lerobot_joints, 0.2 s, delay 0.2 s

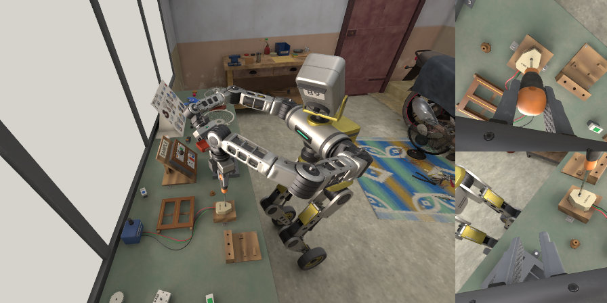R joints 104 40 -98 72 -35 92 94, 465 -139 216, -36 61 -71, 86 50 0, 23. L joints 106 16 -87 69 -78 102 -118, 508 70 222, 0 0 -100, -14 99 0, 30. Torso joints 329. Base. Camera 651 597 808, -23 -74 -63, -94 34 -5
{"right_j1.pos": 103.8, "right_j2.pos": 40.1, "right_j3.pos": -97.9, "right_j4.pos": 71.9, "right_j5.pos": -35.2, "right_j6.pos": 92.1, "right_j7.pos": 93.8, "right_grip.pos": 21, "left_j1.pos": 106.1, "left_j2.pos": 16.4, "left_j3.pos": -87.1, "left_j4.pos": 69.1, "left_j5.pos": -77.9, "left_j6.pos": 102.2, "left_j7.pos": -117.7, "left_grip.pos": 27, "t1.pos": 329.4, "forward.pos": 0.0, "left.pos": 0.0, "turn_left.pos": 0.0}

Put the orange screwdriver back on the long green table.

{"right_j1.pos": 103.9, "right_j2.pos": 40.2, "right_j3.pos": -97.9, "right_j4.pos": 71.9, "right_j5.pos": -35.2, "right_j6.pos": 92.1, "right_j7.pos": 93.9, "right_grip.pos": 21, "left_j1.pos": 107.4, "left_j2.pos": 15.9, "left_j3.pos": -86.9, "left_j4.pos": 68.0, "left_j5.pos": -77.4, "left_j6.pos": 103.2, "left_j7.pos": -112.9, "left_grip.pos": 1, "t1.pos": 329.4, "forward.pos": 0.0, "left.pos": 0.0, "turn_left.pos": 0.0}
